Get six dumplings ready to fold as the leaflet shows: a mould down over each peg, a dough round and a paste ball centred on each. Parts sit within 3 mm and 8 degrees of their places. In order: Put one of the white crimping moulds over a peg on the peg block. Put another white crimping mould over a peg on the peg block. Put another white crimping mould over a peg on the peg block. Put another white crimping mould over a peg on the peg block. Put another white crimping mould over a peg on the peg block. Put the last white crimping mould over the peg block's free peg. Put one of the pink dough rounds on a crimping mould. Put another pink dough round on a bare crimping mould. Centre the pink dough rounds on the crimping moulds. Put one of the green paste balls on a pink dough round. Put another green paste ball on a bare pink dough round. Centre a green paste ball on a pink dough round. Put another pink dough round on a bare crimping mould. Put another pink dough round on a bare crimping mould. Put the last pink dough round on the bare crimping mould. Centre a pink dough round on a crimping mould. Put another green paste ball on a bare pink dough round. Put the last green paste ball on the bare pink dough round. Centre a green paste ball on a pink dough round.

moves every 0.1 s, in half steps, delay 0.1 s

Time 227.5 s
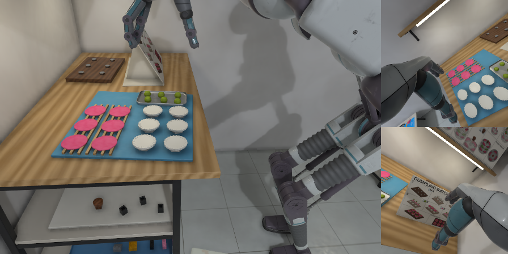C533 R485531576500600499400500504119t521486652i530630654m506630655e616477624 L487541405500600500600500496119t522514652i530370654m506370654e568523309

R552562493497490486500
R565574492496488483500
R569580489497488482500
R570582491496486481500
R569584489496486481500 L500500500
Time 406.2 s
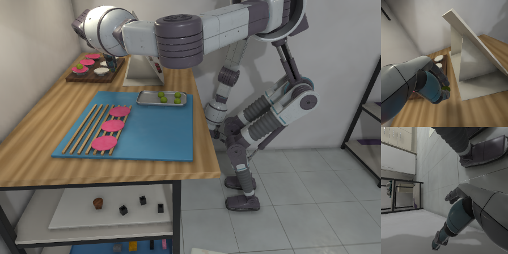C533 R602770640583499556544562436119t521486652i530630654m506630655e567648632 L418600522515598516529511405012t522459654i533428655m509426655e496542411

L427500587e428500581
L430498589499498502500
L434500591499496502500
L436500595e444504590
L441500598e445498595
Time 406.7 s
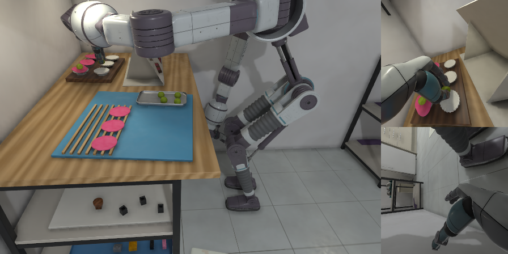C533 R602770640583500557544562436119t521486652i530630654m506630655e567648633 L397600547514598516532511406011t522459654i533428655m509426655e477543433

L445500600501498503500e451500597
L447502601501496503500e453502602
L447502601e461504604
L448502599m500501500e465502609
L452504595499498502500e471502610
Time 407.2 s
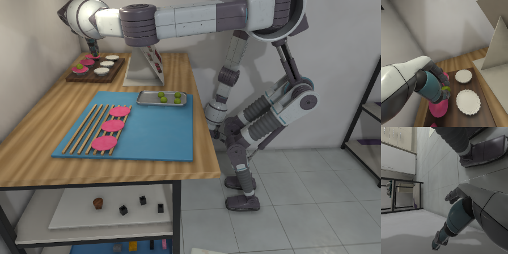C533 R602770640583500556544562436119t521486652i530630654m506630655e567648632 L383600571514598517533511406011t522458654i533428655m509426655e463543461

L459508580499496502500i500501500e479506596
L470516561e488510574
L480520535e495510545
L492516514
L497508501
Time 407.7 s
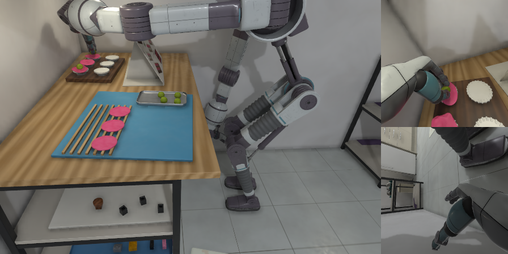C533 R602770640582500557545562436119t521486652i530630654m506630655e567648633 L373603590514598516534511407011t522458654i534428655m509426655e458545484

hold
hold
hold
L498506503
L496512502
L499512502
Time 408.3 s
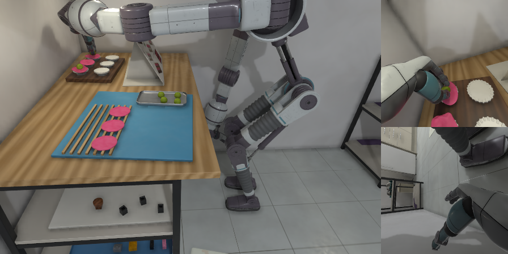C533 R602770640582499557545562436119t521486652i530630654m506630655e567648633 L373604590513598517534511407011t522458654i534428655m509426655e458546484

L498508499
Lt499501500i500498500m500498500
L500502500t499506500i500492500m500494500
Lt500509500i500489500m500491500
Li500491500m500492500
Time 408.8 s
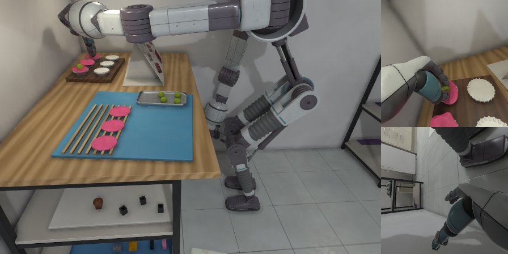C533 R602770640582499557545562436119t521486652i530630654m506630655e567648633 L373605591513598517534511407013t522459654i534427655m509425655e458547485

hold
hold
Lt500501500
hold
hold
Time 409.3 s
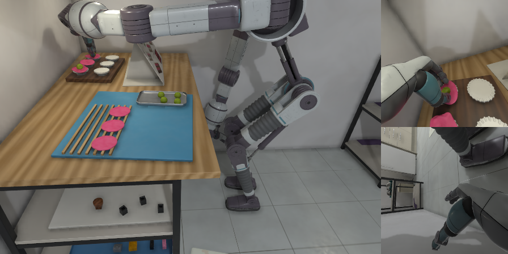C533 R602770640582499557545562436119t521486652i530630654m506630655e567648633 L373606591513598517534511407031t522467653i534417655m509416655e458547485

L500498500
L500490500
L502476497
L507462483
L515454465e507472448
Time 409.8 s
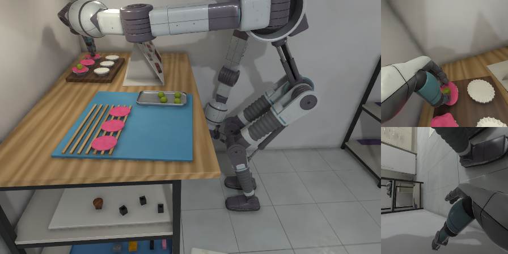C533 R602770640582499557545562436119t521486652i530630654m506630655e567648633 L373603590513598517534511407031t522468653i534417655m509416655e458546485

L528462435e513474417
L537478411e521482395
L543494398501498498500e534494381
L545498397501496498500e540500382
L547500398501494498500e544496387
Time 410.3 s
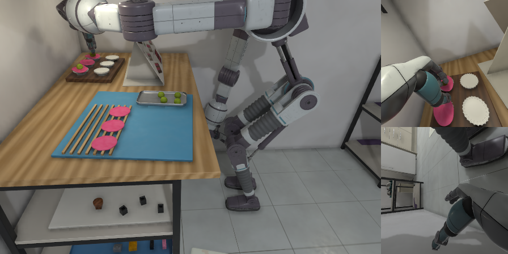C533 R602770640582499557545562436119t521486652i530630654m506630655e567648632 L379596575512598517535512407031t522468653i534417655m509416655e462540462

L547502398501494498500e547494393
L547500398501494498500e552494398
L551502400499492497500e556494403
L556502403499492497500e565498403
L559502405499492497500e570494406
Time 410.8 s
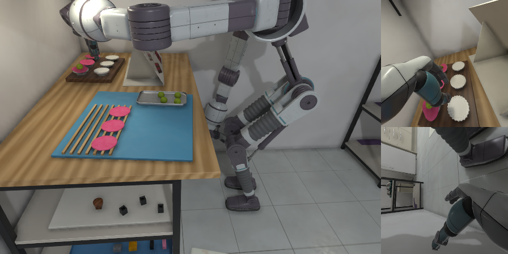C533 R602770640582499557545562436119t521486652i530630654m506630655e567648633 L392596549511598518540512409031t522468653i534417655m509416655e476539433

L565506408499492497500e570492414
L569506413501492498500e576492417
L573506417500492500500
L578506420498494499500
L582508425499494497500
